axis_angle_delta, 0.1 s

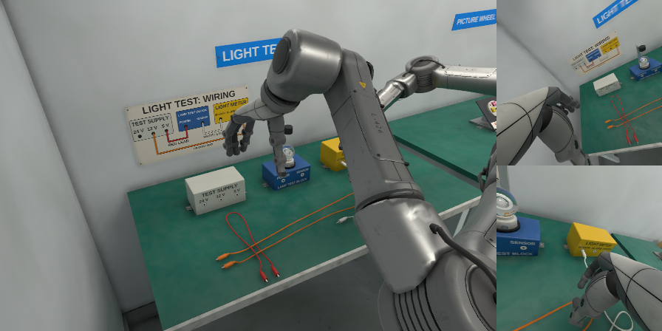R 551 -60 85, 7 13 -99, 53 -84 -7, 8, tips 17 33 122, 18 68 124, 7 46 80, -11 44 71. L 448 505 453, 0 0 -100, -100 0 0, 104, tips 9 10 133, 25 -112 135, 7 -113 135, -11 -113 131. Base. Camera 46 898 777, 64 -57 -52, -68 -73 -4

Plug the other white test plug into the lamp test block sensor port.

right position: -1.2 1.7 -0.2; rotation: -0.03 -0.04 1.00 9.1; gripper: 0.8; thumb: 0.0 0.0 0.0; index: 0.0 -0.1 0.0; middle: 0.0 0.0 0.0; ring: 0.0 0.0 0.0
left position: 0.0 0.0 0.0; rotation: 0.65 -0.76 0.07 0.1
base: 0.0 0.0 0.0
